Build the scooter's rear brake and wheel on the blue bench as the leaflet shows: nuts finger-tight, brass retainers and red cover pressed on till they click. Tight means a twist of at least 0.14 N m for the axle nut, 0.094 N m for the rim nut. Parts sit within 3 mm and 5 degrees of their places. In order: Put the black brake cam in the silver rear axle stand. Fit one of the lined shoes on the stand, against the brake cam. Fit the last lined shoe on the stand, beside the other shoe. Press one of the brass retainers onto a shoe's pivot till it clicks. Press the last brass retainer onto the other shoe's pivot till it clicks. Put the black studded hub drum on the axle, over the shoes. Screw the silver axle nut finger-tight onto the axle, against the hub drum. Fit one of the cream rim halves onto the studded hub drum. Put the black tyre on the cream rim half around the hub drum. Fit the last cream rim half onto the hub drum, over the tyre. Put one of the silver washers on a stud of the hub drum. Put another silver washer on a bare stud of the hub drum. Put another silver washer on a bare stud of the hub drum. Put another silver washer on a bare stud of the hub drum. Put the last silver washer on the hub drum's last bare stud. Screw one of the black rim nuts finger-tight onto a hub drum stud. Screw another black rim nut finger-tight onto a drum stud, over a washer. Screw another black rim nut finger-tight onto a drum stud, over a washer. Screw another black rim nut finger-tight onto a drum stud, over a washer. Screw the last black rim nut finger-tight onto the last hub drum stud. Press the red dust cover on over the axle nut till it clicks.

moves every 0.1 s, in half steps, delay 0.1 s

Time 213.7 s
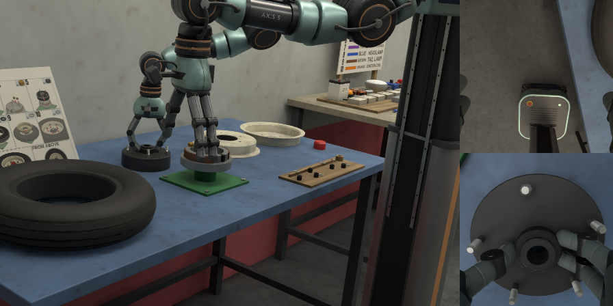C516 R453615670500600500400500492036t500473645i512526646m488527646e526525680 L487565507500600500448500585126t500575645i512426647m488426647e562506534

hold
R502490500
R502480500
R504462498500496500500
R513440491500490500500
R532418479500474500500
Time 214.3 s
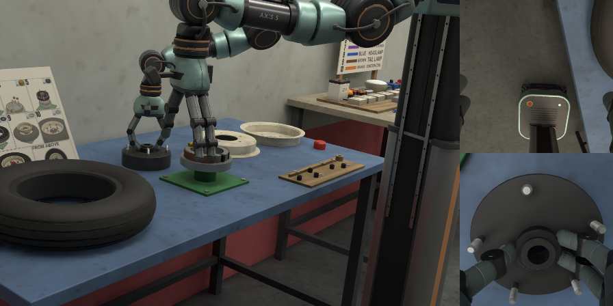C516 R453612670500600500400500490037t500473645i512527646m488527647e528524684 L486565507501600500448500585126t500575645i512426647m488426647e562506534

R551394469500460500500
R560388464500450500500
R562392462500448500500
R566404460500450500500
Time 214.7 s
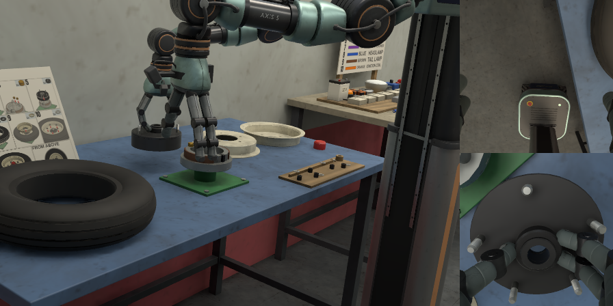C516 R463593664500600500408500462036t500473645i512527646m488527647e535517699 L487565507500600500448500585126t500575645i512426647m488426647e563506534

R568410456498450500500
R577422453498450498500
R583436450500450498500
R594460445500448500500
